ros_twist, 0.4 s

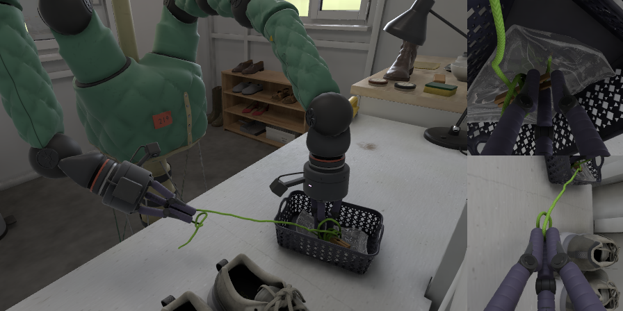R 519 -240 92, 62 58 -52, 33 41 85, 4. L 698 -38 23, 10 -2 -99, -96 25 -10, 14. Camera 877 -496 440, -60 65 -47, 74 67 -2

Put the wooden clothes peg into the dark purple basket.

right_twist: {linear: {x: -0.006, y: -0.007, z: -0.096}, angular: {x: 0.00, y: 0.00, z: 0.00}}
right_gripper: {position: 0.000}
left_twist: {linear: {x: 0.000, y: 0.000, z: 0.000}, angular: {x: 0.00, y: 0.00, z: 0.00}}
left_gripper: {position: 0.000}
